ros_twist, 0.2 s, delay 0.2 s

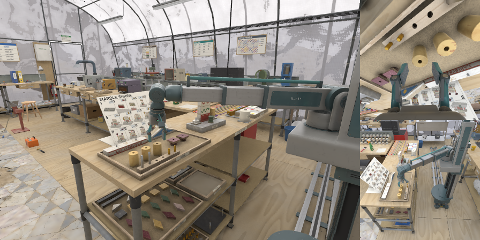R 647 502 960, 18 -10 -98, 49 87 0, 56. Base. Camera -16 1086 1294, 64 -72 -27, -75 -66 0

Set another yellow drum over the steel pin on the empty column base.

twist: {linear: {x: 0.000, y: 0.000, z: -0.041}, angular: {x: 0.00, y: 0.00, z: 0.00}}
gripper: {position: 0.056}
cmd_vel: {linear: {x: 0.000, y: 0.000}, angular: {z: 0.00}}
